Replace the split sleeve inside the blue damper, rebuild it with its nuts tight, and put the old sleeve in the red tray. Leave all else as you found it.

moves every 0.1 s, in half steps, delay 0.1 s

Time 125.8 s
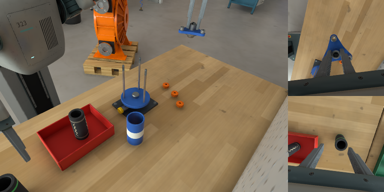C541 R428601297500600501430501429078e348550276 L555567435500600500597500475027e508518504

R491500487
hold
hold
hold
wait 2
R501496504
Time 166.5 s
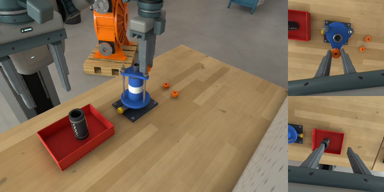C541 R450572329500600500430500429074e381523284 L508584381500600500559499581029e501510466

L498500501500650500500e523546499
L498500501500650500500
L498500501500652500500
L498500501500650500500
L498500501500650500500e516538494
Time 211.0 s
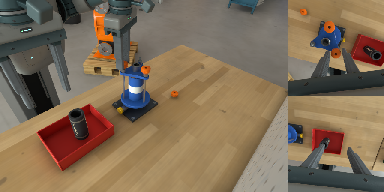C541 R450572329500600500430500429074e381524284 L488585386500600500478500402039e509525468

L499496503500366500500
L498498504500368500500
L498498504500362500500
L498498501498356501500
L499498503498354501500
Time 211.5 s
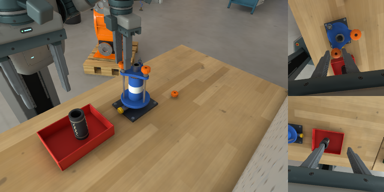C541 R450572329500600500430500429074e381524284 L488585386500600501571500429039e506517469

L498498501498352501500
L499498503500352500500
L498498504500352500500e467450498
L498498504500352500500
L498498504500352500500
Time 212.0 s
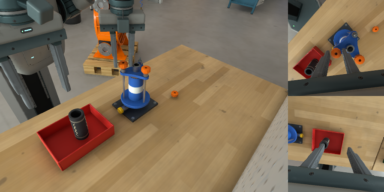C541 R450572329500600500430500429074e381524284 L488585386500600500595500530039e501508470

L499498503500350500500e457446493
L499498503500350500500
L499498503500352500500
L498498501500352500500
L499498503500352500500e442446481
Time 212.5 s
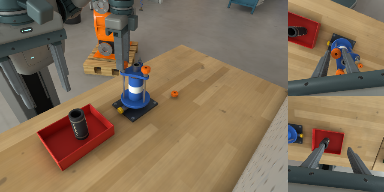C541 R450572329500600500430500429074e381524284 L488585386500600500517500598039e491496469

L499498503500374500500
L499496503500408500461
L498498504500448500500
L499498503500476500500
hold
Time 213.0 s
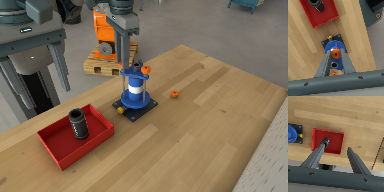C541 R450572329500600500430500429074e381524284 L488584386500600500446500584029e481487466

hold
L499498503499530498500
L499498503499578498500
L499498503499620498500
L499498503500640500500
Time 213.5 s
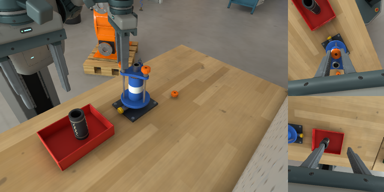C541 R450572329500600500430500429074e381524284 L488584386500600500467500594029e482488466

L499498503500646500500e561560512
L501498502500648500500
L501498502500650500500
L500498500500650500500e548560504
L500498500498648501500
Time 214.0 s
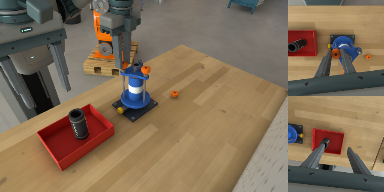C541 R450572329500600500430500429074e381524284 L488585386500600501567499574029e495500469

L500498500498648501500
L499498498498648501500e535556498
L499498498498650501500
L499498498498650501500
L497498499498650501500
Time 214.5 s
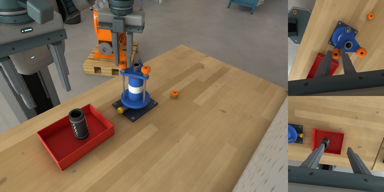C541 R450572329500600500430500429074e381524284 L488585386500600501597500474029e503511470

L497498499498648501500e527552494
L497498499498648501500
L496498501498648501500
L496498501500650500500e518548491
L496498501500650500500
